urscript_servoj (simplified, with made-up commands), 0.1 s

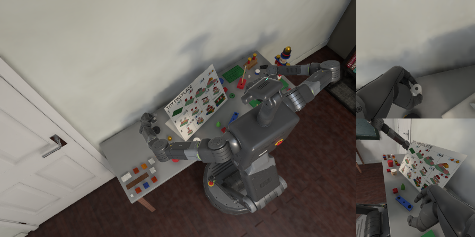R joints 24 82 -55 116 118 -42 -33, 270 -247 179, -37 34 -87, 68 73 0, 24, tips 15 20 124, 15 74 126, 7 43 74, -10 40 66, -22 39 59. L joints 54 43 -87 47 138 -20 -23, 585 336 46, 6 -50 -87, -99 -12 0, 12, tips 15 -28 124, 15 -66 125, 6 -44 73, -9 -40 64, -21 -39 58. Torso joints 381. Base. Camera -289 534 1684, 42 -18 -89, -54 -84 -8
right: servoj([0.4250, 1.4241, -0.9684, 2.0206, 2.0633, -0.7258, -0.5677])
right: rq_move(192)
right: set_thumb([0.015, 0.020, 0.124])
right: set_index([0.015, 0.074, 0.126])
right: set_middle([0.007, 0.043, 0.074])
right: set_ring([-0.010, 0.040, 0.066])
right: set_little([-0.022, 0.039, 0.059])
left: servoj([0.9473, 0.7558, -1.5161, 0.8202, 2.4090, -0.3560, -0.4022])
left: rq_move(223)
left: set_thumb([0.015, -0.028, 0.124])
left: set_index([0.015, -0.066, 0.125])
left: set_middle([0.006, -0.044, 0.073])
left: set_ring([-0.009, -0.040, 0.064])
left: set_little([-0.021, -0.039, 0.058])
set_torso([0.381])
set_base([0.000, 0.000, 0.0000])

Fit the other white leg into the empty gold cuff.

right: rq_move(191)
right: set_middle([0.007, 0.044, 0.073])
right: set_ring([-0.010, 0.040, 0.065])
right: set_little([-0.021, 0.039, 0.060])
left: servoj([1.0020, 0.8220, -1.5756, 0.9287, 2.3700, -0.3460, -0.3265])
left: rq_move(255)
left: set_thumb([0.016, -0.040, 0.121])
left: set_index([0.017, -0.054, 0.122])
left: set_middle([0.006, -0.044, 0.070])
left: set_ring([-0.009, -0.040, 0.062])
left: set_little([-0.021, -0.039, 0.056])
